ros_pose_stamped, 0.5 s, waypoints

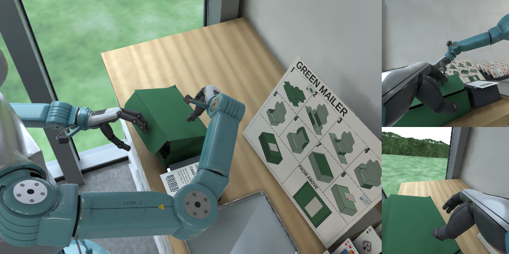R 572 -66 958, -29 46 -84, 85 52 -1, 54, tips 15 11 125, 21 81 125, 5 80 125. L 394 -25 925, 34 -76 -55, -72 16 -67, 60, tips 16 -9 124, 21 -84 125, 4 -84 125. Base. Camera 70 -698 1908, 38 49 -79, 79 -62 -1
right_pose: {position: {x: 0.5720, y: -0.0662, z: 0.9578}, orientation: {x: -0.469, y: -0.835, z: -0.136, w: 0.252}}
right_gripper: {position: 0.0538}
right_thumb: {thumb_x: 0.0150, thumb_y: 0.0114, thumb_z: 0.1245}
right_index: {index_x: 0.0209, index_y: 0.0806, index_z: 0.1252}
right_middle: {middle_x: 0.0045, middle_y: 0.0796, middle_z: 0.1252}
left_pose: {position: {x: 0.3937, y: -0.0250, z: 0.9246}, orientation: {x: 0.444, y: -0.761, z: 0.470, w: 0.049}}
left_gripper: {position: 0.0599}
left_thumb: {thumb_x: 0.0155, thumb_y: -0.0091, thumb_z: 0.1239}
left_index: {index_x: 0.0208, index_y: -0.0840, index_z: 0.1252}
left_middle: {middle_x: 0.0040, middle_y: -0.0840, middle_z: 0.1254}
base: {forward: 0.0000, left: 0.0000, turn_left: 0.000}

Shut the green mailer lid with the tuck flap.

right_pose: {position: {x: 0.6210, y: -0.0455, z: 0.8986}, orientation: {x: -0.479, y: -0.851, z: -0.105, w: 0.189}}
right_gripper: {position: 0.0226}
right_thumb: {thumb_x: 0.0150, thumb_y: 0.0274, thumb_z: 0.1244}
right_index: {index_x: 0.0210, index_y: 0.0654, index_z: 0.1252}
right_middle: {middle_x: 0.0045, middle_y: 0.0650, middle_z: 0.1253}
left_pose: {position: {x: 0.3942, y: -0.0251, z: 0.9243}, orientation: {x: 0.444, y: -0.761, z: 0.470, w: 0.051}}
left_gripper: {position: 0.0606}
left_thumb: {thumb_x: 0.0156, thumb_y: -0.0091, thumb_z: 0.1239}
left_index: {index_x: 0.0207, index_y: -0.0842, index_z: 0.1252}
left_middle: {middle_x: 0.0035, middle_y: -0.0847, middle_z: 0.1253}
base: {forward: 0.0000, left: 0.0001, turn_left: 0.000}
